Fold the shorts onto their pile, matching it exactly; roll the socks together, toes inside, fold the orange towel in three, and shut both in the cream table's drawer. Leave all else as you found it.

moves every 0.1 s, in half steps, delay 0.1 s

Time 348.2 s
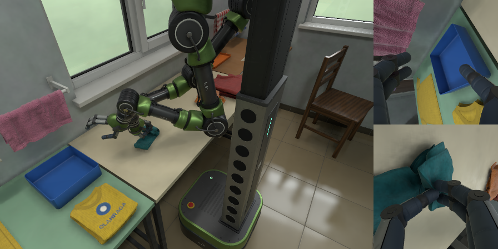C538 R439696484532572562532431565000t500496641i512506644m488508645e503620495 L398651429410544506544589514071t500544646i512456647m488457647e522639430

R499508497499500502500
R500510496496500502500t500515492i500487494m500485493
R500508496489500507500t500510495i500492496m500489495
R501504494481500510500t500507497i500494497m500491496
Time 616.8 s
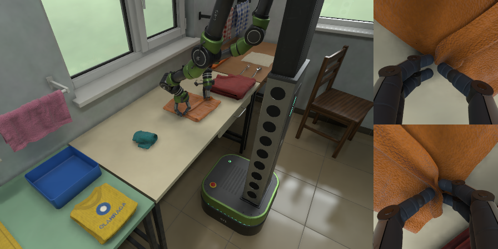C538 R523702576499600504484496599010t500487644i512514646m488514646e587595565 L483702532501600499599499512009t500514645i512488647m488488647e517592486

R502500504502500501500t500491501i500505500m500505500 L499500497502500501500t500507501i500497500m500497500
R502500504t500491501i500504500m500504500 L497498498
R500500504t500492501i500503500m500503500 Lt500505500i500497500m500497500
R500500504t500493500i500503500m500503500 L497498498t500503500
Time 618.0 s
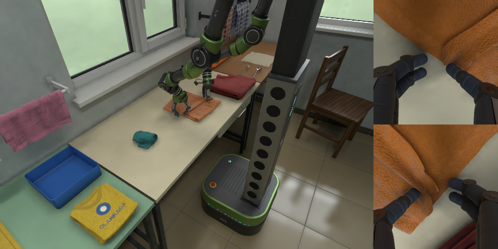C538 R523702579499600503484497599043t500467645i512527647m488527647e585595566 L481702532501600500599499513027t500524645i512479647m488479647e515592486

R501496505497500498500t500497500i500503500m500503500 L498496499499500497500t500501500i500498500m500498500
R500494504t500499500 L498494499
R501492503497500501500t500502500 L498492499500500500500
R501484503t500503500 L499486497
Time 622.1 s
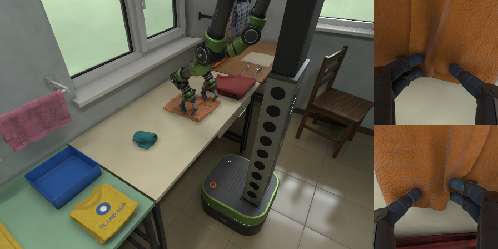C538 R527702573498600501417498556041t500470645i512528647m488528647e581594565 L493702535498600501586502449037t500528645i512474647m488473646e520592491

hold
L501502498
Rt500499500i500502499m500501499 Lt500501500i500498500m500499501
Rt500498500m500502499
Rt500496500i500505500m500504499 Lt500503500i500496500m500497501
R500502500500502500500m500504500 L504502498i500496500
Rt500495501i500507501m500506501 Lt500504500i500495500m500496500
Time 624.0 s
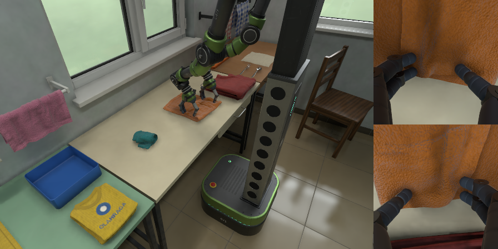C538 R527703574498600500419498559070t500456645i512542647m488544646e579594565 L493702535498600501586502449057t500538646i512464647m488464646e520592490

R500500500501502498500t500500501i500501500m500500501 L504502498t500504500i500497500
Rt500499500 Lt500505500i500496500m500492501
R497500501500502500500
Rt500497500i500504500m500502500 Lt500504500i500496500m500493500
Rm500503499 Lm500493500
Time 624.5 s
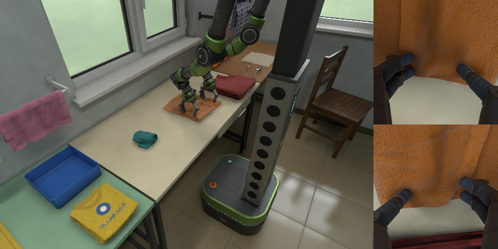C538 R526703574499600501419499559070t500455645i512542647m488543647e579594565 L494702535498600501586502449061t500540645i512462647m488462647e521592490

R500502500500502500500t500495500i500507500m500505499 Lt500504500i500496500m500492500
R500502500i500507500m500505499 L504502498499500497500
R500500500i500507500m500504500 Lt500498500i500501500m500501500
R500500500t500497500m500503500 L501502498t500493500i500506500m500506500
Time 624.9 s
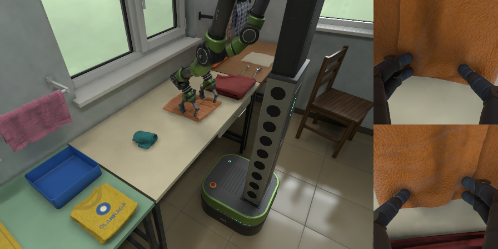C538 R526703574499600500420499560076t500453645i512545647m488547646e578594566 L494702535498600500586502449066t500542645i512459646m488459646e520592490

Rt500497500 L501502498500500500500t500488498i500510499m500510499
Lt500486498i500511499m500512499
Lt500491498i500509499
Ri500502500 Lt500495500m500507500
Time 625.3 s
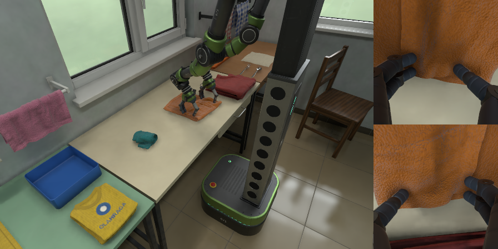C538 R526703574499600500420499560081t500451645i512549647m488549646e578594566 L494703535498600501586502448049t500532644i512466646m488466646e520592490

Rt500501501i500501500m500499501 Li500504500
Rt500505500i500496500m500496500 Lt500500501
Rt500509500i500493500m500493500
R501498498t500510499m500492500 L503500499t500501501i500501501m500501501
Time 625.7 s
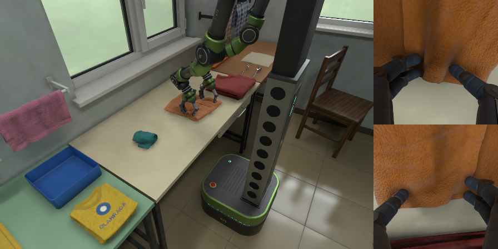C538 R526703574499600500420499560080t500451646i512549647m488548647e578594566 L494703535498600501586502448040t500528644i512471646m488471646e520592490

R501492498i500493500m500493500 L503492499
R503480499t500505500i500494500m500495500 L504482498t500501501
R503468499t500503500i500495500m500496500 L504470498
R503460499 L502460497
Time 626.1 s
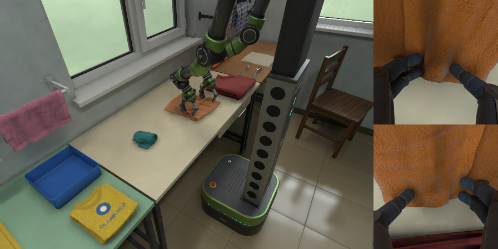C538 R526701574499600500420499560063t500461645i512542647m488540646e580594565 L494701535499600500586501448040t500529645i512472646m488472646e521592489

R503458499502502501500t500498500i500501500m500501500 L501456498502498501500t500509500i500491500m500491500
R500458500501506503500t500496500i500502500m500503500 L500458500503494502500t500505500i500495500m500495500
R494464503503514506500t500493500i500505500m500506500 L494464503506486506500t500508500i500491500m500492500
R483468509505522512500t500496500i500503500m500503500 L484468507507478508500t500503500i500496500m500496500
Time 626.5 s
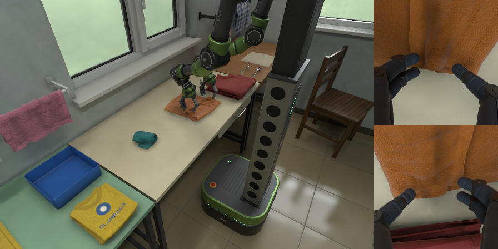C538 R526694574498600501421498561062t500460645i512540647m488539646e585595564 L494694534498600501586502450050t500534645i512467647m488467647e525594484

R474474517506526513500m500502500 L474474513508474509500t500503500
R465476524506526513500t500502500i500499500m500499500 L464476519510472510500t500501500m500499500
R459482527506526513500t500505500i500496500m500496500 L460482521510474510500
R459486527505522512500t500501500i500499500m500499500 L458486522508478509500t500499500i500501500
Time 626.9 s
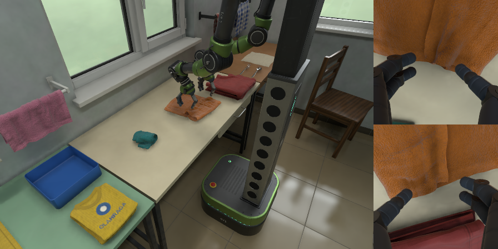C538 R521689577491600505431490572069t500457645i512543647m488542646e589596563 L490689537492600506593509463057t500538645i512464647m488464646e527595480

R464492523503518511500t500505500i500496500m500496500 L464492519507482508500
R472494516502514508500t500499500i500499500m500499500 L473496515506488506500
R485498510 L486498508
Rm500501500
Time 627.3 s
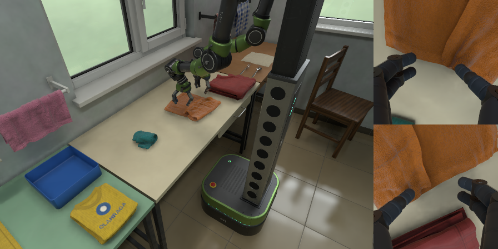C538 R514687582486599509441485579062t500461645i512540647m488539647e587595564 L482687540486599509596515475056t500537645i512464647m488464646e526595481

L500498500502498501500
L501498498
hold
hold
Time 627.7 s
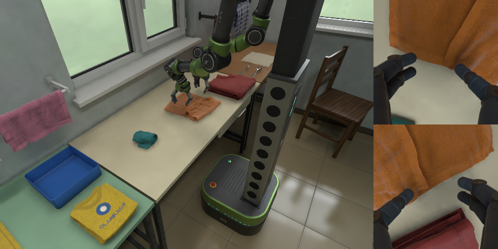C538 R514687582485598509442484580064t500459645i512540647m488540646e587595564 L482687541486598510596516477056t500537645i512464647m488464646e526595481

L507500495498502499500
L516500493497506498500
R501498498 L525502489497508498500
L529504486496510495500t500501500i500499500
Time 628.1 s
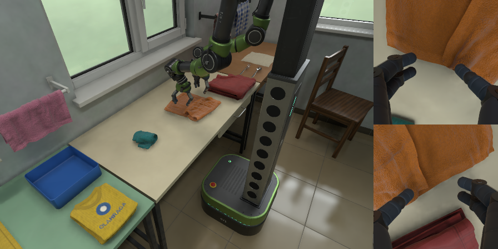C538 R514687582485598509442484580064t500459645i512540647m488540646e587595564 L483687540487599509596515475056t500537645i512464647m488464646e526595481

L532506484494510494500
L532508484494512494500
L531512483494514494500
L528514484495514493500
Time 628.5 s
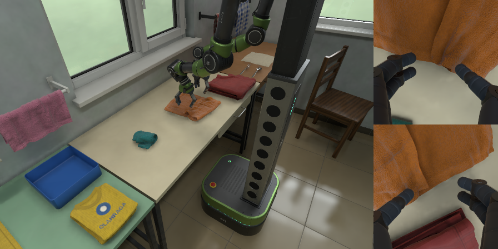C538 R514687582485598509442484580064t500459645i512540647m488540646e587595564 L489689538490599506594511468057t500538645i512464647m488464646e528595479

L525516484495514493500
L521516487495512493500
L518518489494512494500
L515520490494514494500
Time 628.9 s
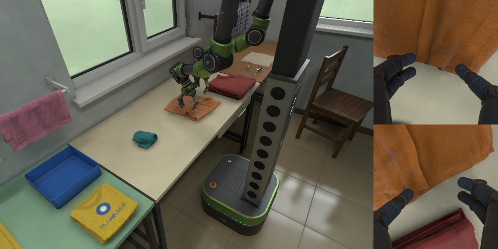C538 R514687582485598509442484580064t500459645i512540647m488540646e587595564 L493692535495600504591506460057t500538645i512464647m488464646e528595480

L511520493494514494500
L507522495496514495500
L505526496497514498500
L504530493498514499500
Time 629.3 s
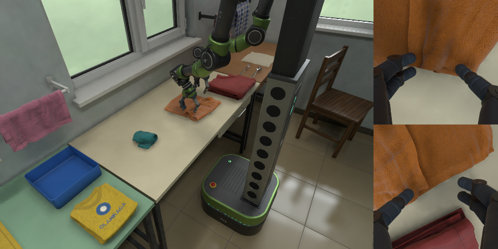C538 R514687582485598509442484580064t500459645i512540647m488540646e587595564 L495696534499600501588501452057t500538645i512464647m488464646e525594483

L503528495
L502524497
L501518498
L501514498
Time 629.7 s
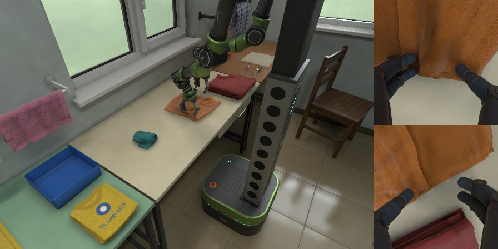C538 R514687582485598509442484580064t500459645i512540647m488540646e587595564 L495701533499600500585501447057t500538645i512464647m488464646e522593488

L501508498
hold
Lt500499500
Li500501500
hold
Lt500501500i500499500m500499500
hold
L504502498t500503500i500497500m500497501
L505500496i500497500
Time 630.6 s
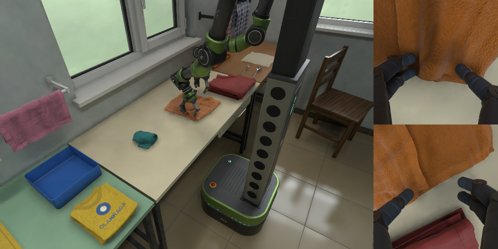C538 R514687582485598509442484580064t500459645i512540647m488540646e587595564 L495702533499600500585501447057t500538645i512464646m488464646e522593489

L506500497t500504500i500495500m500495501
L505502496m500495500
L505502496t500505500i500495500m500494500
L505502496i500495500m500494500
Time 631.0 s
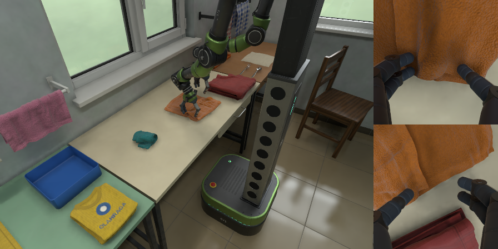C538 R514687582485598509442484580064t500459645i512540647m488540646e587595564 L495702533499600500585501447063t500541645i512460646m488461647e522593488

L505500496t500505500i500495500m500493500
L505500496i500496500
Lt500504500i500495500m500493500
L505502496
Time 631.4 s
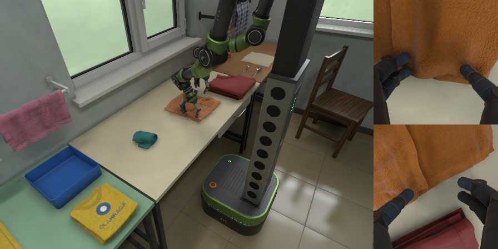C538 R514687582485598509442484580064t500459645i512540647m488540646e587595564 L496702532499600500585501447072t500545645i512456646m488456646e523593487

Lt500504500i500496500m500494500
L505500496t500503501
L505500496t500504501i500497501m500496501
hold
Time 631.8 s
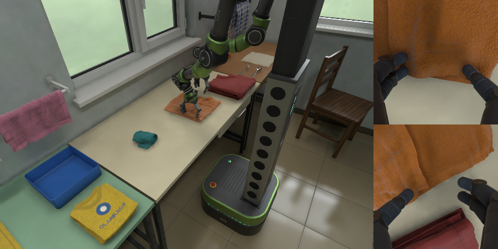C538 R514687582485598509442484580064t500459645i512540647m488540646e587595564 L496702532499600500585501447080t500549645i512452646m488452646e523593487

L504502498t500503500m500496501
L505502496t500498500i500502500m500502500
Lt500491500i500508500m500508500
L504500498t500483498i500514499m500514499
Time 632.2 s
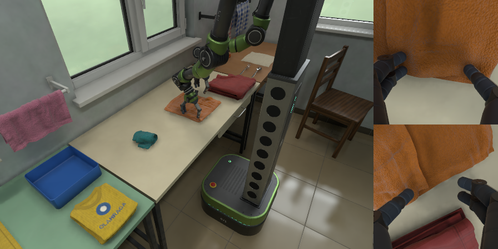C538 R514687582485598509442484580064t500459645i512540647m488540646e587595564 L497702532499600500585501447083t500550646i512450647m488450647e524593486

L504500498t500481498i500515499m500516499
Li500513499m500514499
Lt500491499i500510499m500511499
Li500508500m500509500
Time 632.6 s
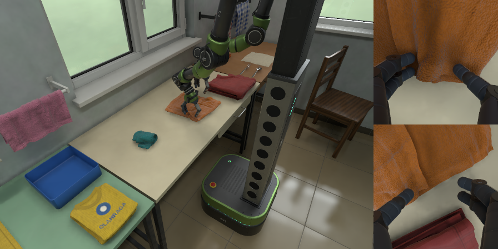C538 R514687582485598509442484580064t500459645i512540647m488540646e587595564 L497702532499600500585501447052t500532644i512464646m488463646e524594486

Lt500499500i500505500m500505500
Lt500500501m500504501
hold
hold
L501498498
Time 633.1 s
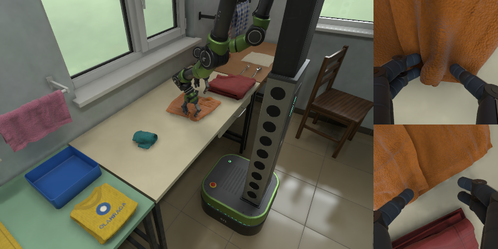C538 R514687582485598509442484580064t500459645i512540647m488540646e587595564 L497702532499600500585501447041t500529645i512471646m488471646e524593486

L503494499
L503490499
L503486499
L501482498
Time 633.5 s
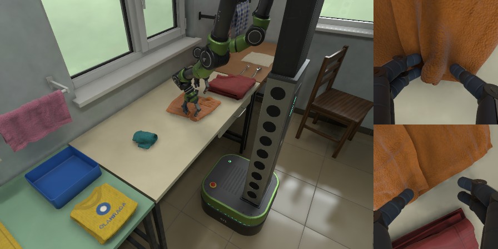C538 R514687582485598509442484580064t500459645i512540647m488540646e587595564 L497701532499600500585501447041t500529645i512471646m488472646e524594485

L500480500500498500500t500505500i500496500m500495500
L500480500t500514500i500487500m500486500
L499480502500498500500t500520500i500481500m500480500
L499480502500498500500
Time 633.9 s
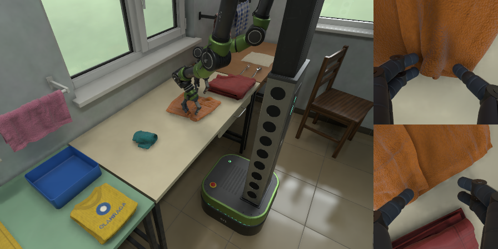C538 R514687582485598509442484580064t500459645i512540647m488540646e587595564 L497697532499600500586501448062t500540645i512461646m488461647e526594483

L500480500t500509500i500491500
L500480500500498500500
L500482500500498500500
L499486502
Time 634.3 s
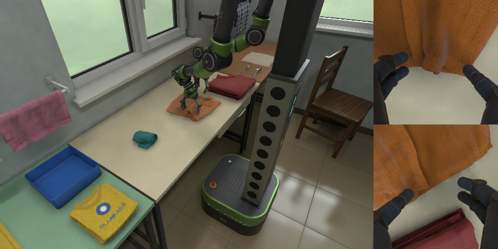C538 R514687582485598509442484580064t500459645i512540647m488540646e587595564 L497694532499600500586501449080t500549645i512453646m488452647e527595481

L500490500500498500500
hold
hold
L502498501
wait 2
